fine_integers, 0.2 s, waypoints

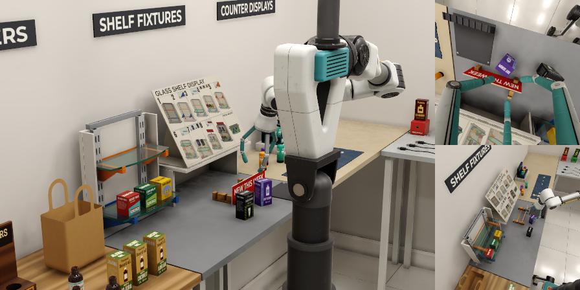R 461 -456 160, 28 -10 -95, 19 98 -4, 68, tips 0 -40 199, 35 21 199, -35 20 199. Base. Camera -739 1393 837, 57 -77 -27, -80 -59 -1
46060,-45587,15966,2612,28318,-1025,6767,0,-4034,19941,3476,2055,19912,-3481,1968,19921,0,0,0

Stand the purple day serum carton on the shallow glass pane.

44964,-48301,11505,4644,28889,-589,6735,0,-4068,19942,3479,2065,19906,-3514,1978,19925,15,-33,0
